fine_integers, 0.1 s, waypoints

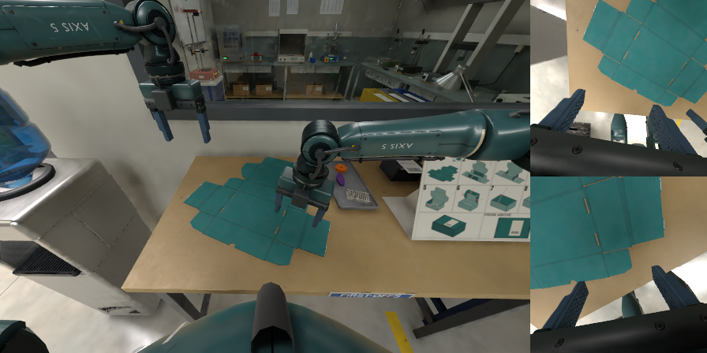R 398 -68 166, 3 8 -100, -37 -92 -8, 88. L 505 205 323, -1 -2 -100, -10 -100 2, 89. Base. Head 2 40. Camera 115 3 526, 77 2 -64, 3 -100 0
39776,-6789,16599,-30049,5834,-173,8772,50478,20512,32262,31170,-1498,-139,8862,0,0,0,285,6975

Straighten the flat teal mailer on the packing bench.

39776,-6789,16599,-30067,6026,-75,5972,50848,21642,27462,30905,-2842,-131,5962,-34,5,-7,287,6964
